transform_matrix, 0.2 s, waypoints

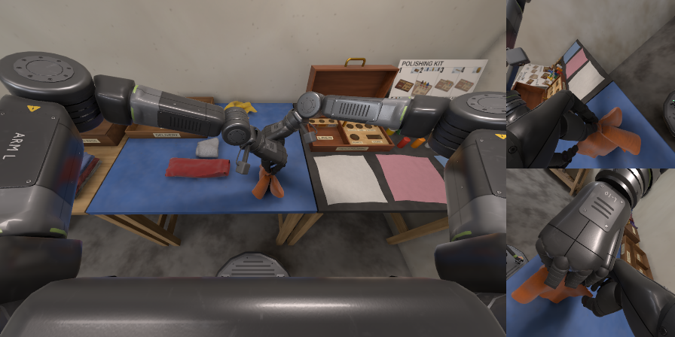R 471 -63 143, 0 0 -100, 0 100 0, 16, tips 15 32 124, 21 63 125, 4 62 125, -12 61 122, -28 63 109. L 388 -63 156, 10 0 -100, 0 100 0, 0, tips 13 -40 125, 21 -52 126, 5 -52 126, -13 -47 122, -28 -49 109. Base. Head 0 54. Camera 68 -1 624, 58 0 -82, 0 -100 0
right matrix: -1.000 0.002 0.002 0.471 0.002 1.000 -0.001 -0.063 -0.002 -0.001 -1.000 0.143; gripper: 0.016; thumb: 0.015 0.032 0.124; index: 0.021 0.063 0.125; middle: 0.004 0.062 0.125; ring: -0.012 0.061 0.122; little: -0.028 0.063 0.109
left matrix: -0.995 -0.001 0.098 0.388 -0.001 1.000 0.001 -0.063 -0.098 0.001 -0.995 0.156; gripper: 0.000; thumb: 0.013 -0.040 0.125; index: 0.021 -0.052 0.126; middle: 0.005 -0.052 0.126; ring: -0.013 -0.047 0.122; little: -0.028 -0.049 0.109
base: 0.000 0.000 0.000
head: 0.000 0.951

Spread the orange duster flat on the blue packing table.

right matrix: -1.000 0.002 0.001 0.470 0.002 1.000 -0.001 -0.064 -0.001 -0.001 -1.000 0.141; gripper: 0.015; thumb: 0.015 0.031 0.124; index: 0.021 0.062 0.125; ring: -0.013 0.062 0.122; little: -0.027 0.064 0.109
left thumb: 0.017 -0.064 0.115; index: 0.020 -0.039 0.121; middle: 0.005 -0.045 0.123; little: -0.027 -0.050 0.109
